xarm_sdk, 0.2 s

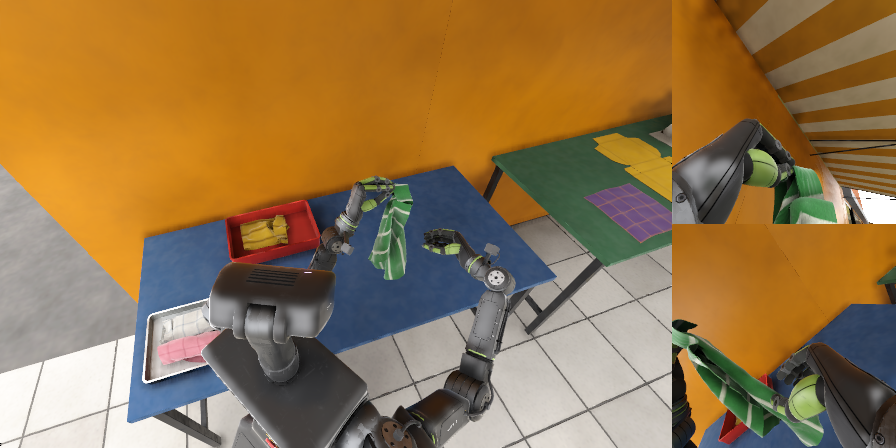R 578 -12 1150, -37 90 -23, 93 38 0, 22, tips 15 28 124, 21 65 126, 4 66 125, -13 66 121, -28 68 109. L 532 117 1323, 81 -54 22, -4 -43 -90, 0, tips 13 -39 125, 21 -46 124, 4 -49 126, -13 -47 122, -27 -49 109. Base. Camera -55 -211 1909, 50 45 -74, 66 -75 -2
right.set_servo_cartesian([578.5, -11.7, 1149.9, -178.8, -76.6, 111.0])
right.set_gripper_position(198)
right.move_thumb(15.4, 28.2, 124.3)
right.move_index(20.9, 65.4, 125.6)
right.move_middle(4.3, 65.7, 125.4)
right.move_ring(-12.5, 66.0, 121.3)
right.move_little(-27.8, 67.9, 109.5)
left.set_servo_cartesian([532.5, 117.4, 1323.4, -76.4, -22.0, -128.9])
left.set_gripper_position(0)
left.move_thumb(12.7, -39.1, 125.0)
left.move_index(21.0, -45.6, 124.0)
left.move_middle(3.8, -49.1, 126.0)
left.move_ring(-12.5, -46.9, 121.7)
left.move_little(-27.4, -49.2, 109.1)
base.move(0.0, 0.0, 0.0)

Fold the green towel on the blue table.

right.set_servo_cartesian([568.6, -13.9, 1155.4, -178.0, -76.1, 106.8])
right.set_gripper_position(177)
right.move_thumb(15.4, 32.2, 123.8)
right.move_index(20.9, 63.1, 125.6)
right.move_middle(4.3, 64.5, 125.3)
right.move_ring(-12.5, 63.7, 121.3)
right.move_little(-27.7, 65.2, 109.4)
left.set_servo_cartesian([532.1, 117.1, 1323.6, -76.3, -22.0, -129.0])
left.move_thumb(18.8, -70.3, 110.6)
left.move_index(19.0, -31.8, 117.5)
left.move_middle(5.3, -39.1, 120.6)
left.move_ring(-12.5, -47.6, 121.6)
left.move_little(-27.5, -49.9, 109.1)
